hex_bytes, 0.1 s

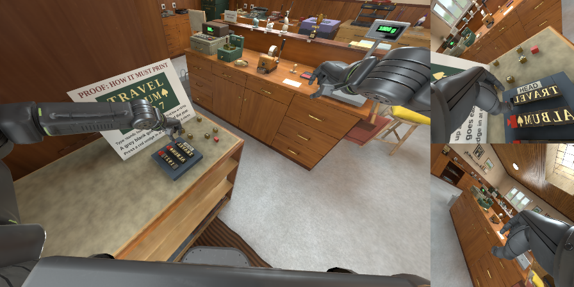R 289 220 401, 2 88 47, 4 -47 88, 19, tips 12 18 104, 13 61 105, 6 37 63, -9 34 55, -18 33 50. L -164 446 415, 1 100 -3, -39 -3 -92, 18, tips 12 -18 105, 13 -60 106, 5 -37 62, -8 -34 56, -18 -33 50. Base. Camera 537, 0 76 65, 100 0 0

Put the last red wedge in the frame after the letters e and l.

800800800800800800C358008008008008008008008008008008008008008008008797B18077F8813718C6B800800800800800800800800800800800800800800800800800800
